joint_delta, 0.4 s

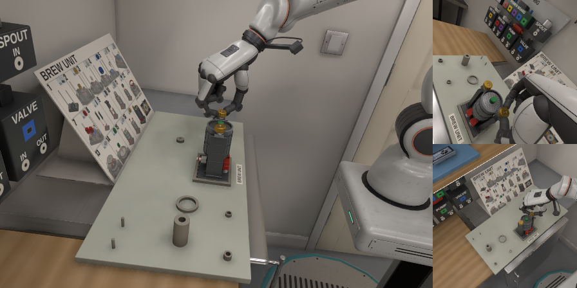R joints 13 -1 119 28 51 -88, 560 3 1006, 0 0 -100, 81 58 0, 7, tips 22 45 154, 27 84 156, 9 63 98, -14 58 88, -31 58 80. Torso joints 478. Base. Camera 497 716 1342, 7 -86 -51, -98 -15 12

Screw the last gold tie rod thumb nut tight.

R499499501500499502507t503495500i499505500m500500499r500500499l501500499 B500500500
